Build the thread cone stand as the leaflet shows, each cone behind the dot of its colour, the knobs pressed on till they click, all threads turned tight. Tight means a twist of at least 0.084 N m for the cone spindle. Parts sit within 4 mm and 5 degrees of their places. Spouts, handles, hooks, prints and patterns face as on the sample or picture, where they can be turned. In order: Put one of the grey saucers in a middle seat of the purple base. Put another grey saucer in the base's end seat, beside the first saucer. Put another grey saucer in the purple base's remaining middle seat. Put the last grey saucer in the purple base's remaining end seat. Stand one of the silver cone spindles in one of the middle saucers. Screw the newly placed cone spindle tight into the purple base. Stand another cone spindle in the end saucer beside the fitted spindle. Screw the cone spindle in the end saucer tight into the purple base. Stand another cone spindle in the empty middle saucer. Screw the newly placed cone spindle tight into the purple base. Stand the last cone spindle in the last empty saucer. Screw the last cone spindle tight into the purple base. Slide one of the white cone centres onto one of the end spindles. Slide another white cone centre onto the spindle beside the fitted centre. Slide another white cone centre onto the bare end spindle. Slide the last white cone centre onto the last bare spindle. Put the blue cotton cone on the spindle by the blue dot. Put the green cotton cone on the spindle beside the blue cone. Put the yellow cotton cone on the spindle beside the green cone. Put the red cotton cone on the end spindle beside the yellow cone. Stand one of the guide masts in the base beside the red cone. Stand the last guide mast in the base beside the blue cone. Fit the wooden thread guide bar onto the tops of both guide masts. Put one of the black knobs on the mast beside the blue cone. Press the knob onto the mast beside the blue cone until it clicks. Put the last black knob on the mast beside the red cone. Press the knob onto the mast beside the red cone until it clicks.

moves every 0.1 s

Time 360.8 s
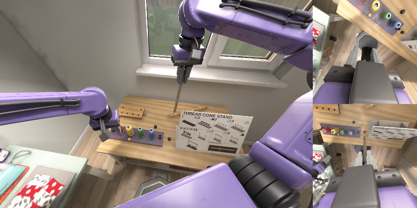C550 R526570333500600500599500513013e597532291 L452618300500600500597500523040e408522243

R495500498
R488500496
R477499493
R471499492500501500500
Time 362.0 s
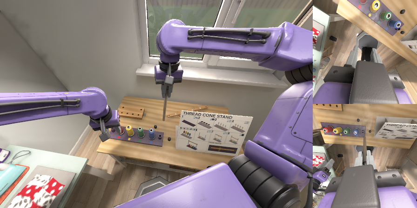C550 R511588329500600500599500511013e589531297 L452618300500600500597500523040e408522243

R495568498e499521519
R494568497e497521520
R494568497e494521520
R494567497e491521521
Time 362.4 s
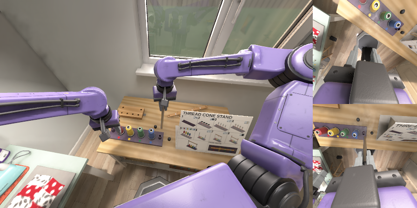C550 R509611328500600500599500511013e588538303 L452618300500600500597500523040e407522243

R494564498e489520520
R495558498e488519518
R497545498e490515514
R498531499e493510509
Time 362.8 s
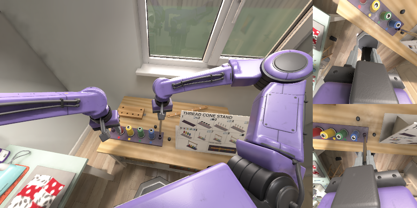C550 R507630328500600500599500511013e584545309 L452618300500600500597500523040e408522242

R499516499e496506505
hold
hold
hold
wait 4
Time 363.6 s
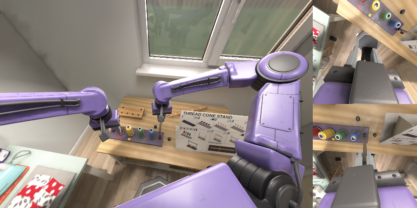C550 R507633328500600500599500511013e583546311 L452618300500600500597500523040e407522243

R500500500
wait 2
R500503500
R500507500500500499500
R500510500
R500511500
